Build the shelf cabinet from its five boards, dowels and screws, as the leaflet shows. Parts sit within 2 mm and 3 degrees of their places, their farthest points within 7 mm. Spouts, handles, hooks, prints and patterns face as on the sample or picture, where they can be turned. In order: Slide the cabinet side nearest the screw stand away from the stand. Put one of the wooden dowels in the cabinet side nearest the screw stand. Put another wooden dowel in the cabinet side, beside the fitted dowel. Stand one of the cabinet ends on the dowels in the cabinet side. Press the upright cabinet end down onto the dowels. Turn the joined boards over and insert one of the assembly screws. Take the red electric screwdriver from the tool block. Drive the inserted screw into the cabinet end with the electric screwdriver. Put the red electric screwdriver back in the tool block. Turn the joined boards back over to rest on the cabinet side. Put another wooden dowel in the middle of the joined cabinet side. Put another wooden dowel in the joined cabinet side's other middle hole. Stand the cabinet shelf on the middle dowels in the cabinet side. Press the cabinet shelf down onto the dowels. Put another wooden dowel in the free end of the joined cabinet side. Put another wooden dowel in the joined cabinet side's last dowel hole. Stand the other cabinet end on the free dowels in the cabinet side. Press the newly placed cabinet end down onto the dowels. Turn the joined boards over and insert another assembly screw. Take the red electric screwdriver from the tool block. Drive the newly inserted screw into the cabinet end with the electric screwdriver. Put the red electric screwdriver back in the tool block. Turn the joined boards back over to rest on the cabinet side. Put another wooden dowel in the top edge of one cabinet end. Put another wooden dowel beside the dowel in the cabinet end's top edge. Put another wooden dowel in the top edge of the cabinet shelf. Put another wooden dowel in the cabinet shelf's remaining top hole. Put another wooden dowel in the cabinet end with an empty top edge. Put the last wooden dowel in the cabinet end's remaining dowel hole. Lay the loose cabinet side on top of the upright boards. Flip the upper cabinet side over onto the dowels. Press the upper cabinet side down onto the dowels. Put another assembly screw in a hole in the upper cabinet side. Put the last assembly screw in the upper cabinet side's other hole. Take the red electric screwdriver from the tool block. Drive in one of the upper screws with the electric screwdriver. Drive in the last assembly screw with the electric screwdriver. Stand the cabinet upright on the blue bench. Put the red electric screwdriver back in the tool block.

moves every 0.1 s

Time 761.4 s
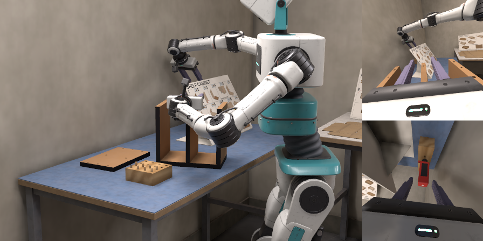C512 R518595924540571558418499557066e560538856 L512586772523500597597500477056e530590639

hold
R500489500 L498500489500500499462
R500475500 L495500476500500500500
R500461499 L492500460500501501500
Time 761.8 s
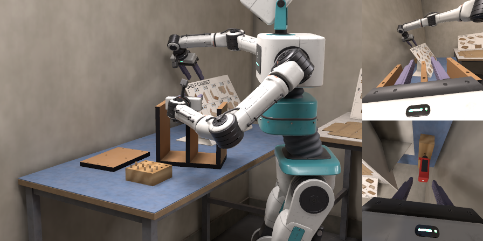C512 R518589924540571558418499557066e561537856 L510586767523500597597500477056e532590636

R500455499 L490502449499501504500e514491467
R500461500e498483496 L489507446497503514500e512484467
R500473500 L490511450494505523500e508482473
R500487501 L492514460492506528500e505483480
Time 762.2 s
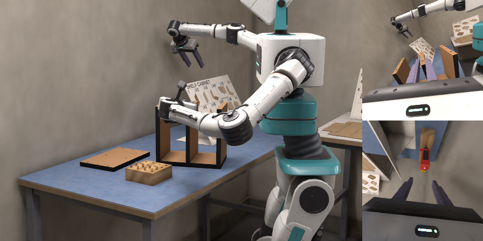C512 R518573924539571558418499557066e560530855 L506589744525510596595518473018e537584622

L494516468492506530500e503484485
R500500500 L495515473492507530500
L494515474492508529500
L494516474492510528500
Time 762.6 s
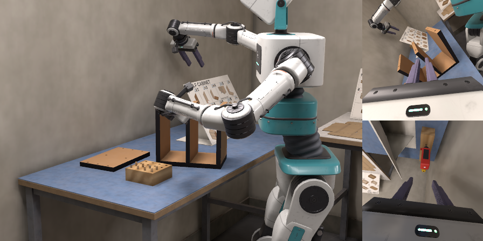C512 R518572924540571558418499557066e560530854 L503597730525535590571557458018e539578616

L494515473491511528500
L494515473491512527500
L495515473491514527500
L494515473491516526500
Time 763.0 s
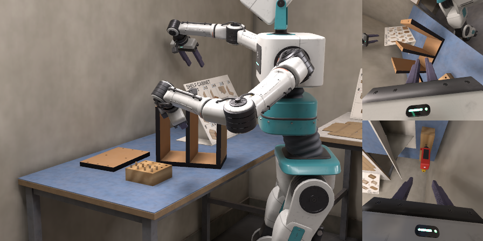C512 R518572924540571558418499557066e560530854 L500604717522557579532572439018e539574613

L494514473491517525500
L494514473491518523500
L494514472490519522500
L494514472490520522500e499489496
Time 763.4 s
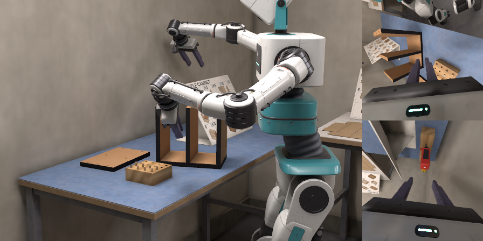C512 R518572924540571558418499557066e560530854 L497610705519575564487566426018e539570612

L494514472490521521500
L494514472490522519500
L494513472489523517500
L494513471489524516500
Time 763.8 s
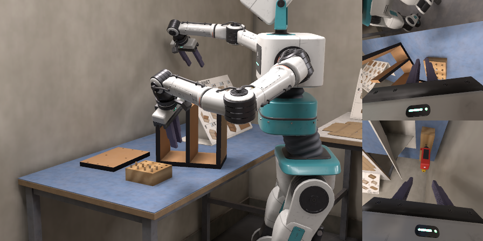C512 R519572924540571558418499557066e560530854 L494616693515588545445545430018e538567611

L494513471489525515500
L494513471488526514500
L494512472488526513500
L494512472488526511500
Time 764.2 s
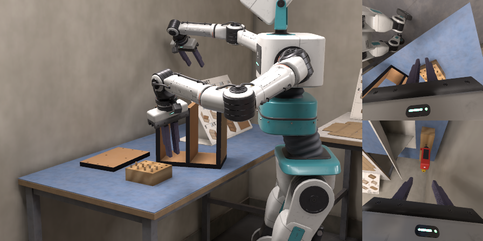C512 R518572924540571558418499557066e560530854 L492621680509597524414520453018e538565610

L494512471487527509500
L494511472487526508500
L494509476489524508500
L495507481491518506500
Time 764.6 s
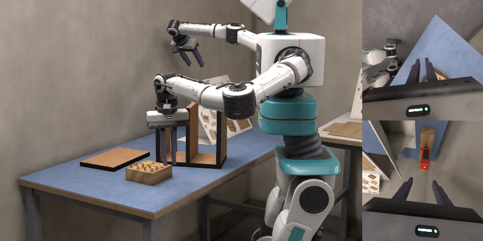C512 R518572924540571558418499557066e560530854 L489626668502600504401503486018e538564610

L497505487494511504500
L498502494497506502500
Le499497500
hold
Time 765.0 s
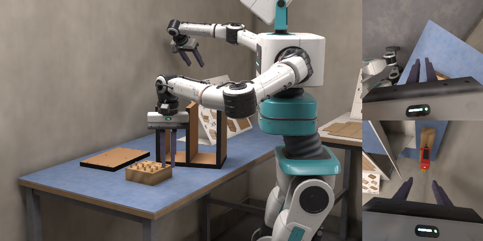C512 R518572924540571558418499557066e560530854 L488627666500600500400500494018e538563610

hold
B500500499
B499500490
B499500474
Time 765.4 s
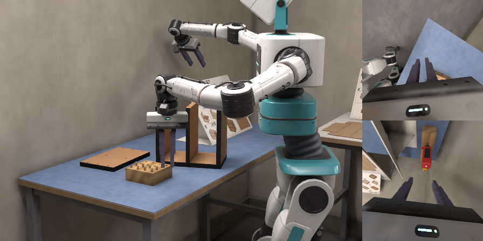C512 R523572926541571557419499559066e562530855 L487627668500600500400500496018e537563610

R502501502 L500500502 B498500457
R502501502 B498500445
R502500501 B497500439
B497500441
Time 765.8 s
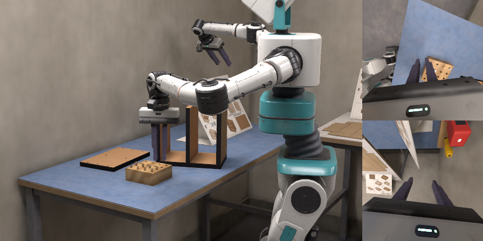C512 R554572936549571551429499570066e584530860 L481627686500600500401500511018e520563623

B498500449
B499500462
B499500479
R498500499 L500500499
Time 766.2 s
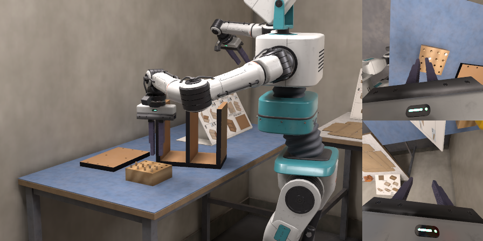C512 R581572940555571544438499578066e601530862 L478627702500600500403500523018e509563633

R497499499
hold
hold
hold
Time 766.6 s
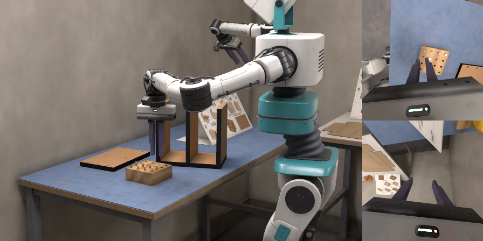C512 R580572940555571544438499578066e600530861 L478627701500600500403500522018e509563633

hold
hold
L500507500
L499513500
L499515500
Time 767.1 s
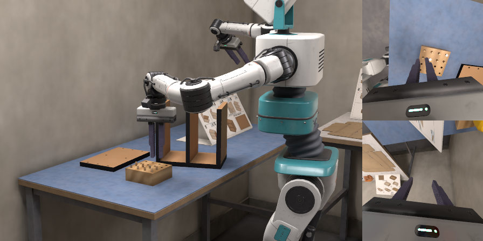C512 R580572940555571544438499578066e600530861 L478630701500600500403500522018e510564633

L499513500
L500507500
hold
hold
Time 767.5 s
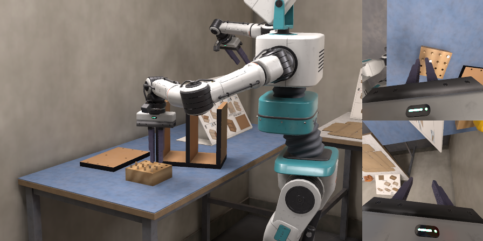C512 R580572940555571544438499578066e600530861 L477633701500600500403500522018e510565633

L500500500
L500501500
L500506500
L500511501
L500512501
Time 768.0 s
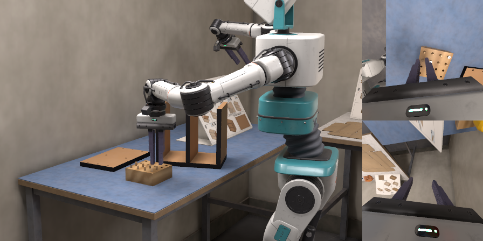C512 R580572940555571544438499578066e600530861 L478636701500600500403500522018e510566634

L499510500500500500482
L500506500
hold
L500500500
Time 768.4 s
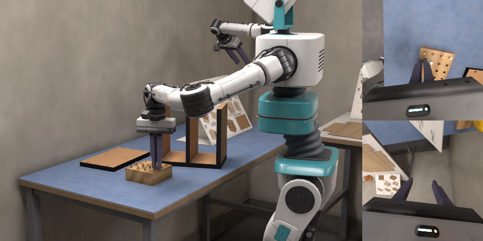C512 R580572940555571544438499578066e600530861 L477638701500600500403500522006e510567634

hold
hold
L500498500
L500489500
L500478501
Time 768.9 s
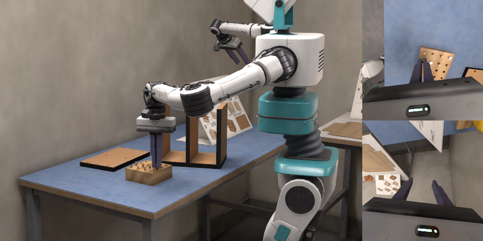C512 R580572940555571544438499578066e600530861 L477638701500600500403500522006e510567634

L501470509
L501464519
L502458530
L503454537
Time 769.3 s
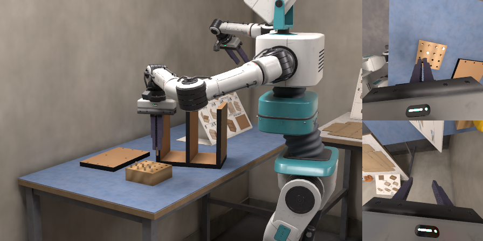C512 R580572940555571544438499578066e600530861 L478621709500600500403500522006e506563640

L503453541e480478537
L503452542e482466536
L503452542e485458538
Re500501500 L503453542e490456539
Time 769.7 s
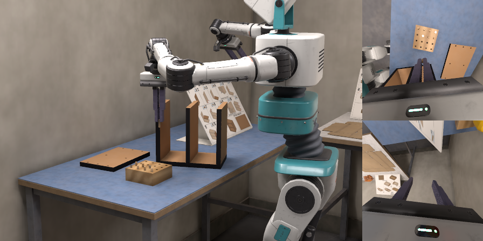C512 R580572940555571544437499578066e600530861 L479599728500600500403500522006e498549657

L504458546e495456542
L504464551e499463548
L504475557e502478556
L504485561e507487559
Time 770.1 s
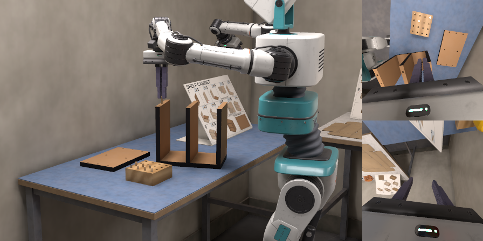C512 R580572940555571544437499578066e600530861 L481583750501600499403501522006e497533679

L504493563e513490561
L504499562
L503501554
L502504543
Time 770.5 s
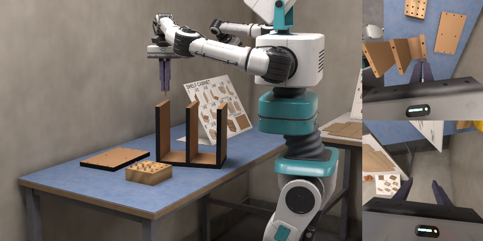C512 R580572940555571544437499578066e600530861 L484581776501600499403501522006e505530707

L501510526
L500514511
L499510503
hold
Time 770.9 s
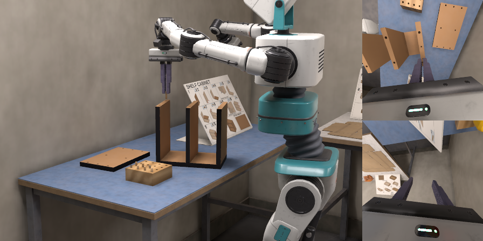C512 R580572940555571544437499578066e600530861 L484586783500600500403500522006e508532714

hold
hold
L499505500
L498510501
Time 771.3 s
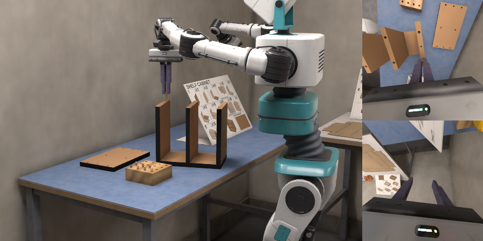C512 R580572940555571544438499578066e600530861 L484586784500600500403500522006e508533714

L499512501
L500512501
L500513500
L500515500
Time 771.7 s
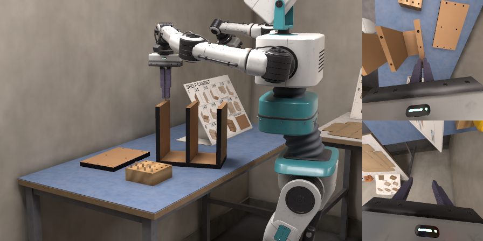C512 R580572940555571544438499578066e600530861 L484591784500600500403500522006e508535714

L500516500
L500516500
L500514500
hold
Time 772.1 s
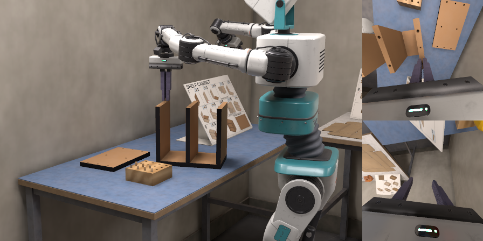C512 R580572940555571544437499578066e600530861 L484593784499600501403499522006e507537713

hold
L500510500
L500506500
L500503500
L500500500500500500512
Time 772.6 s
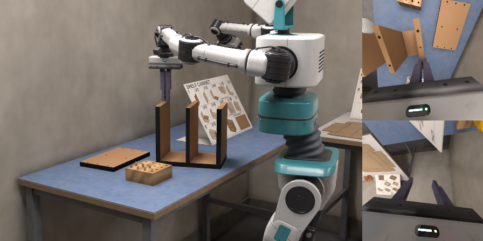C512 R580572940555571544438499578066e600530861 L484593784500600500403500522006e507537713

L500499500
hold
hold
hold
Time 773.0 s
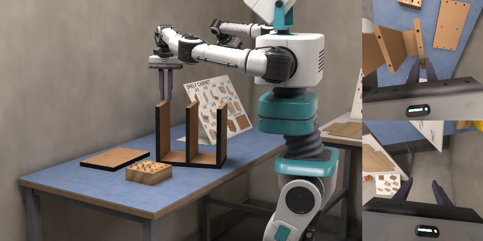C512 R580572940555571544438499578066e600530861 L484593784500600500403500522018e507537713

hold
L500498499
L500491499e501490501
L499484497e501488499
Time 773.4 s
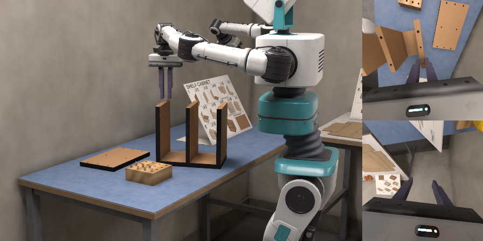C512 R580572940555571544437499578066e600530861 L483590784499600500403499522018e507535713

L497487487
L494494474
L489498458
L486500446
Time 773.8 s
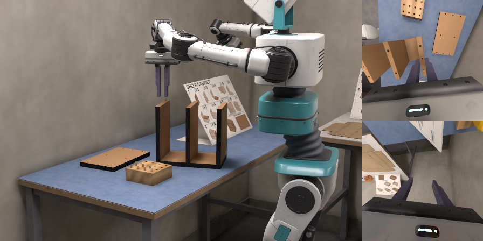C512 R580572940555571544438499578066e600530861 L481587773499600501403499522018e502534701

L485505440e483504443
L486511439e488506443
L487522442499501499500e493514446
L487532446e498519449
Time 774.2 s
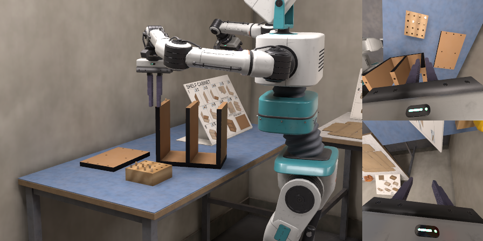C512 R580572940555571544438499578066e600530861 L474592746499600501403499523018e496538675

L488541452e501519457
L489546457
L490549460
L490549461
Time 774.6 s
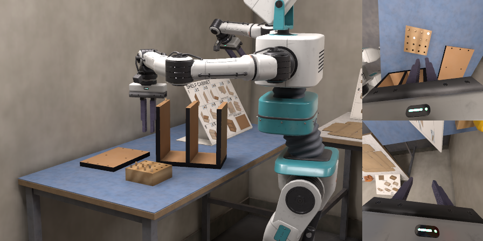C512 R580572940555571544438499578066e600530861 L469615724500600500403500523018e498547657

L490547462
L491543465
L493533473
L496522482
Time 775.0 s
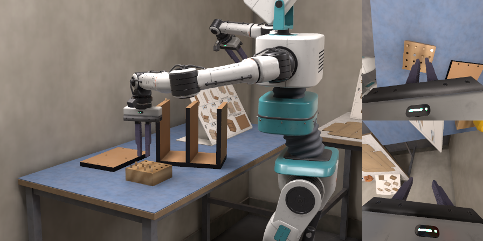C512 R580572940555571544438499578066e600530861 L465630712500600500403500523018e501555646

L498510491
L499503498
hold
hold
L500505500e499498502
